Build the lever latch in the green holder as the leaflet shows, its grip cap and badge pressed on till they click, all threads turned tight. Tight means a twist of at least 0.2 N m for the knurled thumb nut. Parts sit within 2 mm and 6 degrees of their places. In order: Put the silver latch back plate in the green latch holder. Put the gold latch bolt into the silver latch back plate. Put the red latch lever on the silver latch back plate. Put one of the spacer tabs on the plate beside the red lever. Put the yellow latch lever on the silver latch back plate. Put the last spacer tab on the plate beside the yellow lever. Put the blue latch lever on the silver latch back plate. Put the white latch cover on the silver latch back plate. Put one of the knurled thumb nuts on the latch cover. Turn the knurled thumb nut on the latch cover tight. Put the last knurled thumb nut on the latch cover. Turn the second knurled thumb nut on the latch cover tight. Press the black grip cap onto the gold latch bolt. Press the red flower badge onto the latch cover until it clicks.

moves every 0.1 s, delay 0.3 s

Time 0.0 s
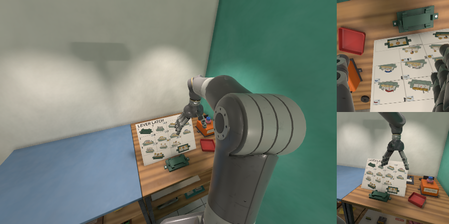C534 R536620384500600500401500485152t500408676i530590678m500590678r470590678e536532287

hold
Ri500503499r500503499
Ri500513494r500513494
Ri500520490r500520490
Ri500528482r500528482
Ri500522485r500522485
Ri500515489r500515489
Ri500507494r500507494
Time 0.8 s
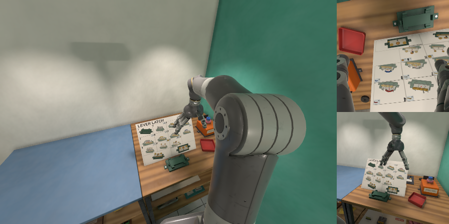C534 R536620384500600500401500485152t500408676i530605671m500590678r470605671e536532287

hold
Ri500502498r500502498
R500498500i500503497r500503497
R500493500e500493500
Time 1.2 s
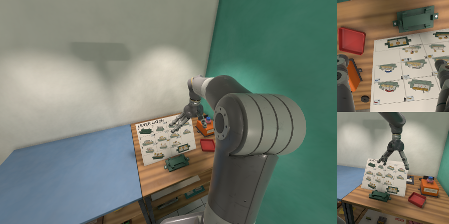C534 R536620384500600500401500485152t500407676i530623659m500590678r470623659e536532287

R500487500i500504496r500504496e500486500
R500482500e500481500
R500477500i500503497r500503497e500480500
R500474500e500479499
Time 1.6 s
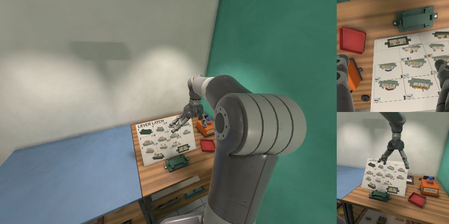C534 R536620384500600500401500485152t500407676i530621660m500590678r470621660e536533287

R500477499e500479499
R500480500e500480500
R500481500i500503497r500503497e500481501
R500481500e500481500
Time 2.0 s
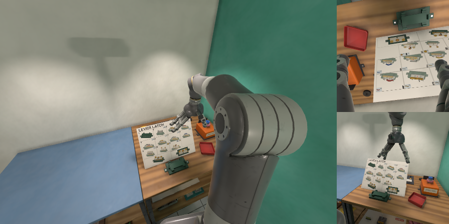C534 R536618384500600500401500485152t500407676i530620661m500590678r470620661e536533287

R500480500e500480500
R500480500i500503497r500503497e500480500
R500481500e500480500
R500481500i500503497r500503497e500480500
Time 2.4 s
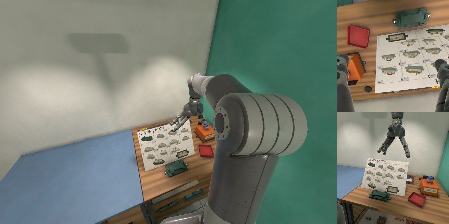C534 R536618384500600500401500485152t500407676i530619662m500590678r470619662e536533287

R500480500i500503497r500503497e500480500
R500480500i500503497r500503497e500480500
R500481500i500504496r500504496e500480500
R500484500e500480501
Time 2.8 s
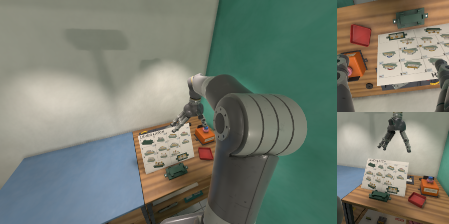C534 R536619384500600500401500485152t500407676i530617664m500590678r470617664e536532287

R500490500i500506495r500506495e500484501
hold
hold
Ri500505496r500505496
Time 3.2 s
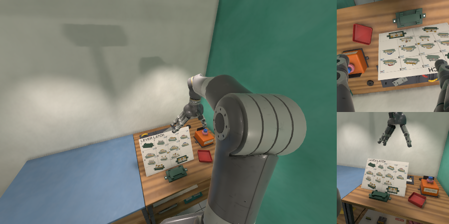C534 R536620384500600500401500485152t500407676i530615665m500590678r470615665e536533287

Ri500505496r500505496
Ri500505496r500505496
Ri500505496r500505496 B500500499
B500500491
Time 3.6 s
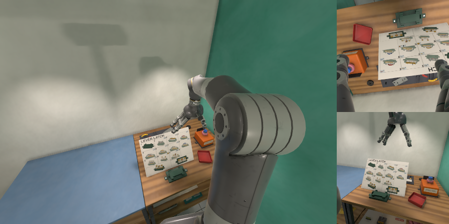C534 R536620384500600500401500485152t500407676i530619662m500590678r470619662e536532287

B500500478
R502500500i500502498r500502498 B500500463
B500500450
R502499500 B500500440
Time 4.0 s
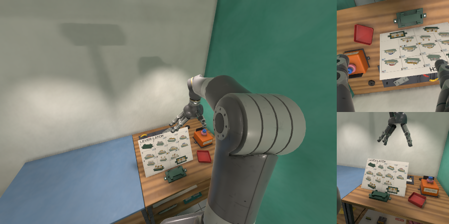C534 R536620384500600500401500485152t500407676i530623658m500590678r470623658e536532287

B500500434
R501500500 B500500430
B500500429
B500500432
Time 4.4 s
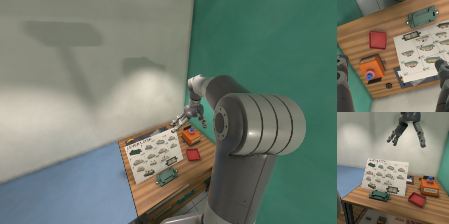C534 R537620384500600500401500485152t500407676i530623659m500590678r470623659e535532287

B500500438
B500500447
B500500459
B500500472
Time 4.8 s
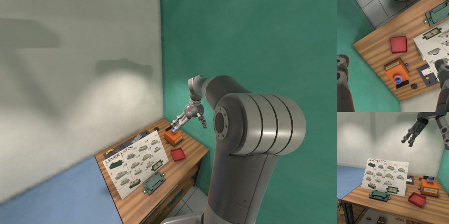C534 R537620384500600500401500485152t500407676i530623659m500590678r470623659e535532287

R498499499 B500500486
B506500497
R498500500 B519500501
B532500501
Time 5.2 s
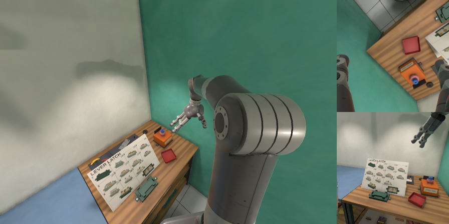C534 R537620384500600500401500485152t500407676i530623659m500590678r470623659e535532287

B536500500
B529500500
B514500501
B503500508
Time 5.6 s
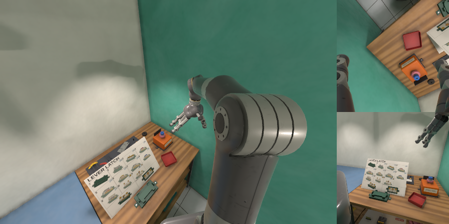C534 R536620384500600500401500485152t500407676i530623659m500590678r470623659e536532285

B499500521
B500500536
R498501501 B500500549
B500500560
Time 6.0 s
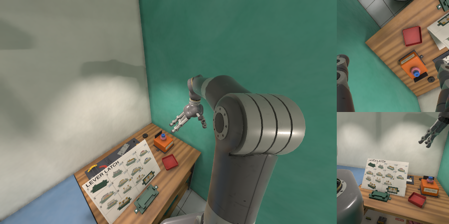C534 R536620384500600500401500485152t500407676i530623659m500590678r470623659e536532288

R499499499 B500500567
B500500569
B500500567
B500500562
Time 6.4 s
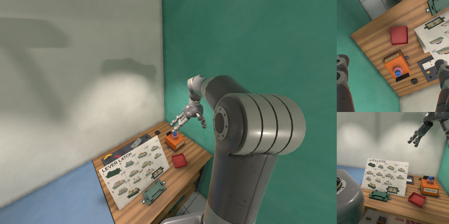C534 R536620384500600500401500485152t500407676i530623659m500590678r470623659e537532287

B500500554
B500500543
R501500500 B500500529
B500500513
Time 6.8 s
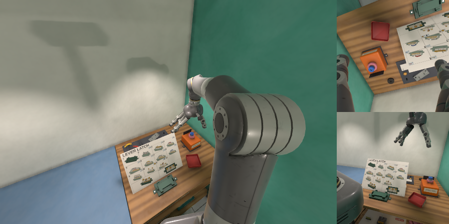C534 R536620384500600500401500485152t500407676i530623659m500590678r470623659e536532287

R502500500
R502500500
hold
hold
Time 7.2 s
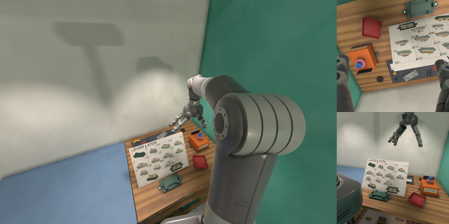C534 R536620384500600500401500485152t500407676i530623659m500590678r470623659e536532287

R488506507500498500500
R475514515500496500500
R463521523500495500500
R455524528500494500500
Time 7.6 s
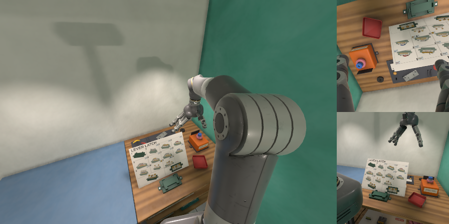C534 R536620385500600500401500484152t500407676i530623659m500590678r470623659e536532287

R452525529500493500500
R450527530501492500500
R450527530501492500500
R450526530501493501500
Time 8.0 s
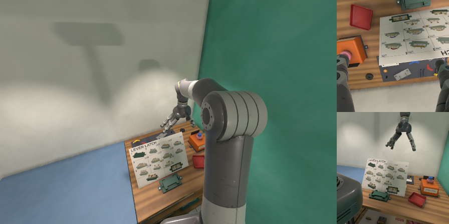C534 R519630395500600499403500476152t500407676i530623659m500590678r470623659e533536299

R451526529501493501500
R455524527501493501500
R464519521501494501500
R476513515502496500500
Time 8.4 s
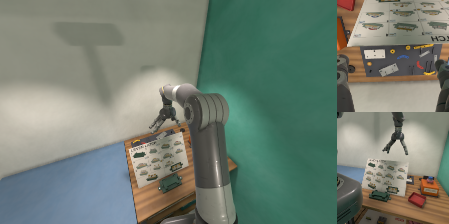C534 R496642408501600499406500465152t500407676i530623659m500590678r470623659e526545316

R488506508
hold
hold
R502499500500500501500
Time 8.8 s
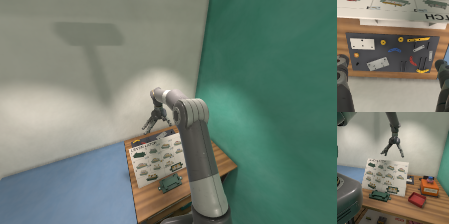C534 R482649416501600499409501458152t500407676i530623659m500590678r470623659e519556328

hold
R500500500
hold
hold
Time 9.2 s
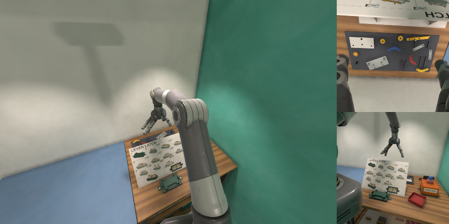C534 R483649417500600500409500458152t500407676i530623659m500590678r470623659e519556328

hold
R499500500
hold
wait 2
R501500509501510501500t500504500i500502498m500496500r500502498
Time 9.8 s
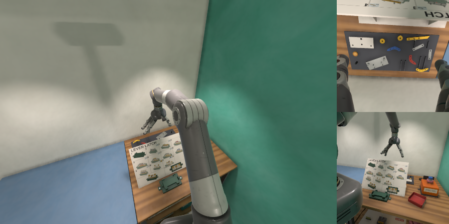C534 R482649417500600500409500458152t500407676i530623659m500590678r470623659e518556328

R501501518502520501500t500512500m500488500
R501505524502527502500
R501508527502532503500t500510499m500490499
R501513526502534504500t500508499m500490499
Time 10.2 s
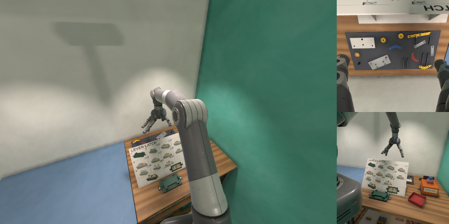C534 R482649420499600501405500469152t500410676i530623659m500588678r470623659e518557329

R501518524502534504500t500507500m500489500
R500522521502534504500t500507500m500488500
R500525518502534504500t500507500m500487500
R501527517502535505500t500507500m500488500
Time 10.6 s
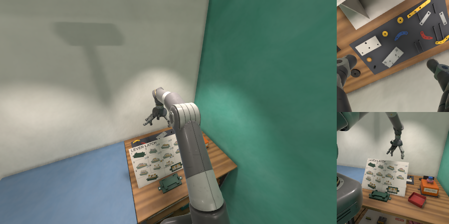C534 R482654431496600504402496518127t500423676i530622659m500572678r470622659e515564335

R502529517501535506500t500508500m500495500
R501529518501534506500t500508499m500496500
R501529518501534506500t500509500
R501529517500534507500t500506500m500499500
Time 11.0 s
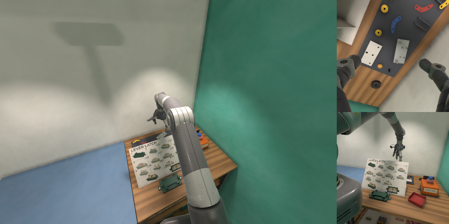C534 R483665439493599508425489566105t500430676i530622659m500558678r470622659e513572340

R501529517500534507500i500501499m500489500r500501499
R501529517500534507500t500501500i500503497m500499500r500503498
R501529517500534508500t500503500i500503497
R501529517500534508500t500504500i500504496
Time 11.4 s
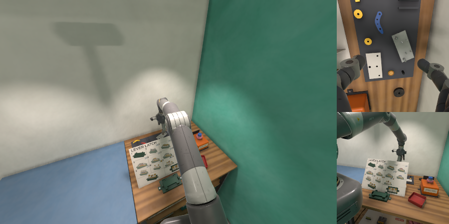C534 R483678447490599512470485594095t500438676i530622659m500556678r470622659e511581345

R501530517499533508500
R500534516499530508500i500505496
R499538515499525507500i500503497
R499536511500515504500i500503497
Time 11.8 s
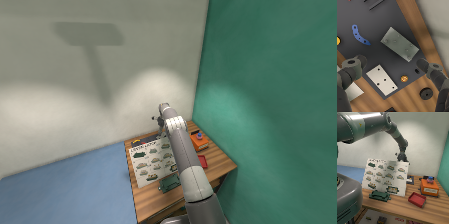C534 R483691455486598517524487596091t500441676i530621660m500555678r470624657e509592350

R498531506501506502500i500501499
R499517503
hold
R500499500
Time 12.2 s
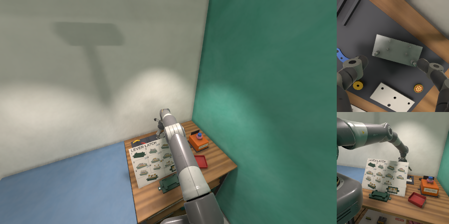C534 R482708460484597519554492584089t500442676i530625657m500555678r470625657e509609355

hold
R500502500
R498509500501500500500
R497516500
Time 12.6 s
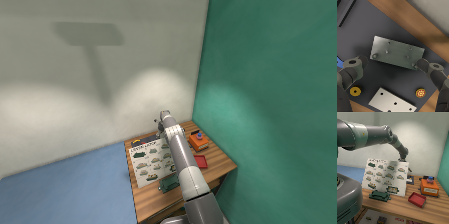C534 R482710461484597520554491584089t500442676i530625657m500555678r470624657e509610355

R497517501501500500500
R498513502
hold
R500501500
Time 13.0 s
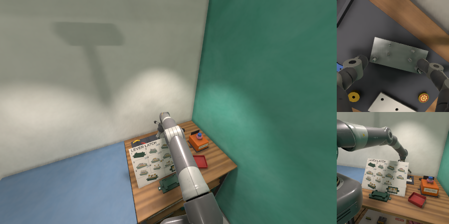C534 R482714461484596521554491584089t500442676i530625657m500555678r470625657e508612355

hold
hold
hold
Rt500507500m500491500
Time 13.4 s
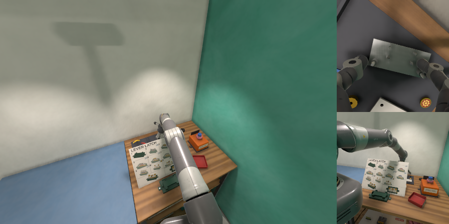C534 R481717461484596522554490584089t500442676i530625657m500555678r470625657e508615356

Rt500511500m500488500
Rt500511500
Rt500502500i500499501m500496500r500499501
Rt500510499i500495504m500483498r500495505
Rt500519497i500493506m500468493r500493506
Rt500524496i500493506m500462491r500493506
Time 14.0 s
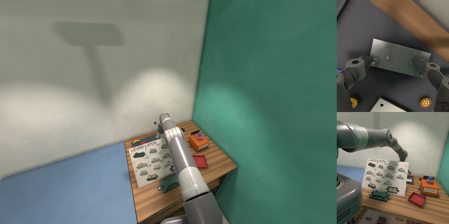C534 R481717461484596522554490584077t500449676i530625657m500548678r470625657e508614356

Rt500527495i500492506m500461490r500492506
R501500499i500492506m500465491r500492506
R502498499t500521496i500492506m500473493r500492506
R503489498t500515498i500492505m500479496r500492505
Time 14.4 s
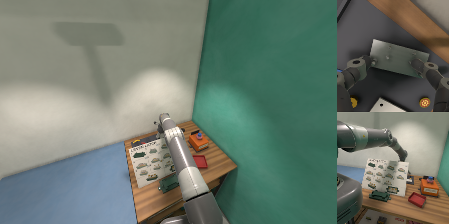C534 R481716462484596522553489584066t500451676i530618662m500540677r470618663e508614356

R503478497t500510499i500492505m500484497r500492505
R502472497t500506500i500492505m500488498r500493504
R502473497t500504500i500492505m500491498r500493504
R501481497t500503500i500494503m500493499
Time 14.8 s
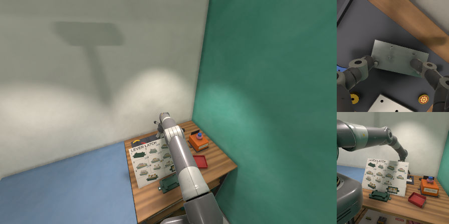C534 R481713461484596522554490584065t500454675i530608670m500542678r470608670e508611355

R500491498t500502500i500499500m500494499r500498501
Ri500503498m500495499r500501499
R500501500i500520487m500505501r500519487
Ri500519487
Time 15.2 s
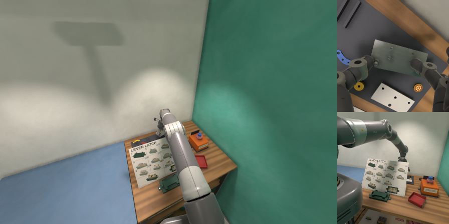C534 R482703460484596522554490584061t500454676i530599674m500538677r470601674e508602353

Ri500516489r500518488
Ri500511491r500511491
Ri500506495
Rt500494500m500506500
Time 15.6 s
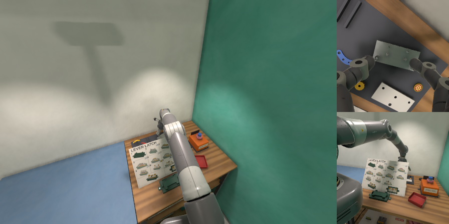C534 R482703460484596522554490584065t500455676i530618662m500543678r470618662e508602353

Rt500488500i500503498m500513500
Rt500488500
Ri500502498
hold
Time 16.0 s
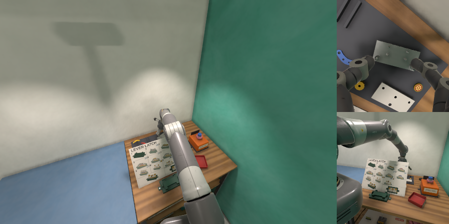C534 R482703460484596522554490584070t500453676i530622659m500546678r470624657e508602353

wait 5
R501500500
hold
hold
R500499500
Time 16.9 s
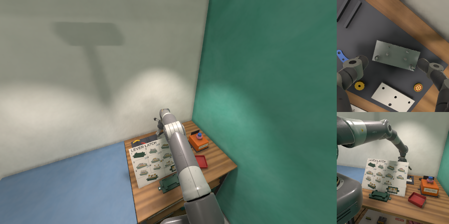C534 R482703460484596522554490584090t500443676i530625657m500556678r470625657e508602353

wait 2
R502501499499501498500
R504503496497502495500
R503510497497501495500
R502518500
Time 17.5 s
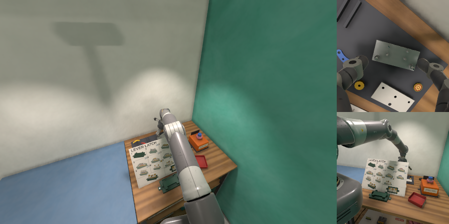C534 R482703460484596522554490584090t500443676i530625657m500556678r470625657e508602353

R501516501
R500506501
hold
hold
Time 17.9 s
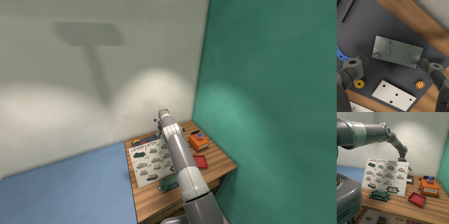C534 R484708459490598518554490583090t500443676i530625657m500556678r470625657e507608354

R500509501
R500517501
R499517501500500501500
R499512502
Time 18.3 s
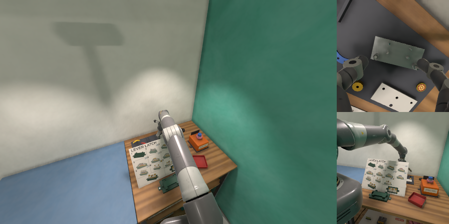C534 R483709459490598519554490583090t500443676i530625657m500556678r470625657e506609354

R500507500
hold
hold
hold
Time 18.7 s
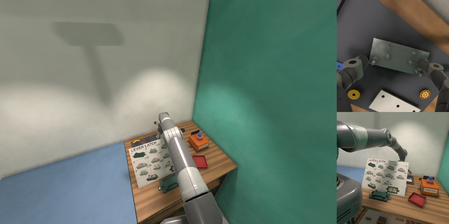C534 R483716460489598518554490583090t500443676i530625657m500556678r470625657e507615355

Rt500504500m500496500
Rt500512500m500488500
hold
Rt500503500i500499501m500496500r500499501
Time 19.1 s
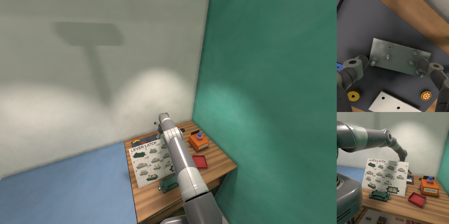C534 R483716459489598519554490583090t500443676i530625657m500556678r470625657e507615355

Rt500510499i500495504m500486498r500496504
Rt500519497i500493506m500471494r500493506
R500499500t500525495i500493506m500463490r500493506
R501496500t500521497i500492506m500472494r500492506
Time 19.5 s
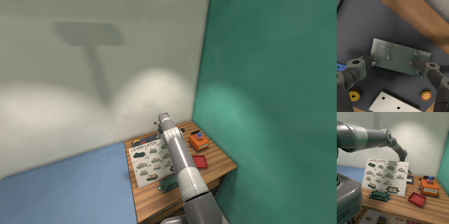C534 R483716459489598519554490583076t500449676i530625657m500548679r470624657e507615355

R502491500t500495501i500506495m500515503r500506495
R502480499t500486503
R501480497t500484503i500508493m500522505
R500490498t500493501
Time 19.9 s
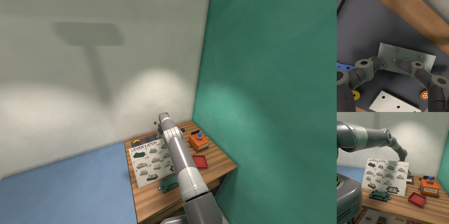C534 R483715459489598519554490583026t500468673i530616664m500517671r470616664e507614355

R500499500t500499500
hold
hold
Rt500499500m500502500
